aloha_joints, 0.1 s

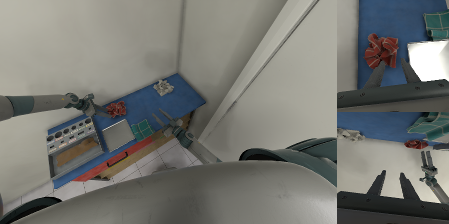R joints -10 16 -30 106 -42 -1 54, 530 -26 950, 85 53 -4, -52 85 6, 46. L joints 79 44 -128 73 -50 28 -64, 659 328 858, 16 -39 -91, -91 -40 1, 52. Torso joints 898. Base. Head -12 58. Camera 122 -13 1608, 51 -11 -85, -21 -98 0
[1.385, 0.759, -2.234, 1.270, -0.875, 0.491, -1.122, 0.41, -0.181, 0.279, -0.529, 1.853, -0.731, -0.025, 0.936, 0.36, 0.898, 0.000, 0.000, 0.000, -0.210, 1.014]

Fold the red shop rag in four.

[1.383, 0.756, -2.237, 1.267, -0.878, 0.491, -1.121, 0.41, -0.181, 0.282, -0.532, 1.857, -0.756, -0.032, 0.907, 0.36, 0.898, 0.000, 0.000, 0.000, -0.210, 1.014]
